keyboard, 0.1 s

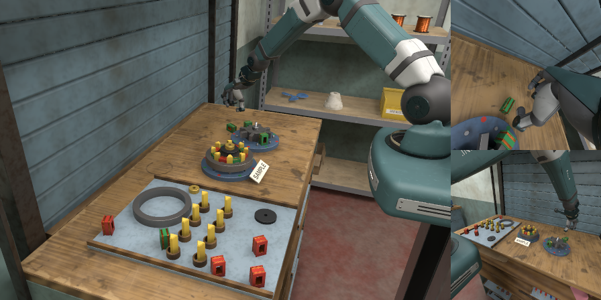R 41 486 1274, 1 100 -2, -59 2 81, 31, tips 16 15 107, 16 79 107, 6 43 74. Base. Camera 571, 1 46 89, 100 -3 0

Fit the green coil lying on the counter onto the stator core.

> f13
